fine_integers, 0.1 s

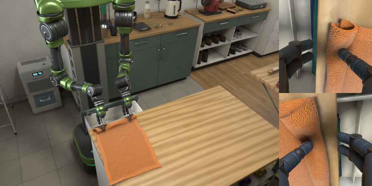R 414 -92 822, 8 0 -100, -100 0 -8, 40, tips 0 -30 145, 12 27 147, -12 27 147. L 407 92 822, 10 0 -100, 100 -1 10, 40, tips 0 30 146, 12 -27 146, -12 -27 146. Base. Camera 1425 -376 1901, -69 37 -62, 46 89 2
41417,-9161,82168,-21749,21847,-855,3995,0,-2968,14542,1152,2738,14664,-1152,2737,14668,40725,9204,82154,21829,21574,1013,3995,0,2976,14552,1152,-2734,14630,-1152,-2723,14629,0,0,0

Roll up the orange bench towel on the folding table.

39652,-9208,82035,-21640,21750,-1060,3941,0,-2802,14541,1151,2838,14664,-1152,2795,14667,39315,9199,81975,21691,21440,1277,3866,0,2873,14541,1152,-2679,14624,-1151,-2721,14625,7,0,-1
